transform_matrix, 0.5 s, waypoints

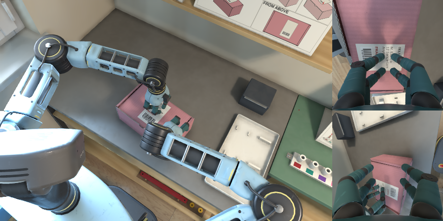R 397 -84 177, 52 -3 -86, -85 5 -52, 58, tips 18 -37 131, 19 37 131, -19 37 131, -19 -37 131. L 475 45 132, 6 -1 -100, 100 -6 6, 12, tips 19 14 131, 19 -14 132, -19 -12 131, -19 13 131. Base. Camera 89 -206 940, 42 23 -88, 56 -83 5
right matrix: -0.061 -0.855 0.516 0.397 -0.998 0.053 -0.031 -0.084 -0.001 -0.517 -0.856 0.177; gripper: 0.058; thumb: 0.018 -0.037 0.131; index: 0.019 0.037 0.131; middle: -0.019 0.037 0.131; ring: -0.019 -0.037 0.131
left matrix: 0.064 0.996 0.057 0.475 0.998 -0.063 -0.008 0.045 -0.005 0.057 -0.998 0.132; gripper: 0.012; thumb: 0.019 0.014 0.131; index: 0.019 -0.014 0.132; middle: -0.019 -0.012 0.131; ring: -0.019 0.013 0.131
base: 0.000 0.000 0.000

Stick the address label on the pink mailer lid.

right matrix: -0.070 -0.962 0.263 0.414 -0.998 0.068 -0.018 -0.173 -0.001 -0.264 -0.965 0.189
left matrix: 0.064 0.997 0.051 0.455 0.998 -0.064 -0.008 0.045 -0.004 0.051 -0.999 0.117; gripper: 0.013; middle: -0.019 -0.014 0.131
